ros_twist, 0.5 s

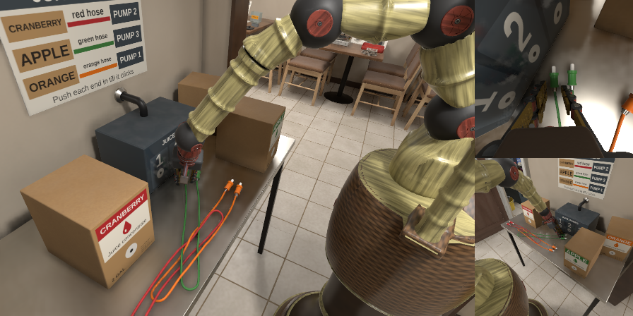R 651 276 26, 38 -23 -90, -68 -73 -10, 33. Base. Camera 35 769 686, 51 -64 -58, -74 -67 9

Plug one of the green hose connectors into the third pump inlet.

twist: {linear: {x: 0.005, y: -0.009, z: 0.005}, angular: {x: -0.01, y: -0.01, z: 0.00}}
gripper: {position: 0.033}
cmd_vel: {linear: {x: 0.000, y: 0.000}, angular: {z: 0.000}}
